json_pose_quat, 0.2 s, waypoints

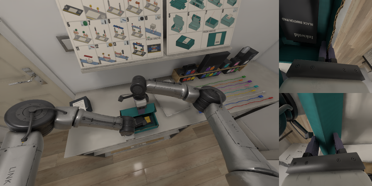R 474 -83 168, -24 0 -97, 97 1 -24, 44. L 381 8 36, 0 0 -100, -100 -1 0, 3. Base. Head -14 54. Camera 231 -18 675, 57 -14 -81, -24 -97 0
{"right": {"position": [0.474, -0.083, 0.168], "rotation": [0.085, -0.698, -0.706, 0.084], "gripper": 0.044}, "left": {"position": [0.381, 0.008, 0.036], "rotation": [0.001, 0.710, -0.704, -0.001], "gripper": 0.003}, "base": [0.000, 0.000, 0.000], "head": [-0.243, 0.944]}

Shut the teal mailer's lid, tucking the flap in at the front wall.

{"right": {"position": [0.475, -0.082, 0.166], "rotation": [0.081, -0.698, -0.707, 0.078], "gripper": 0.036}, "left": {"position": [0.380, 0.008, 0.036], "rotation": [0.001, 0.711, -0.704, -0.001], "gripper": 0.000}}
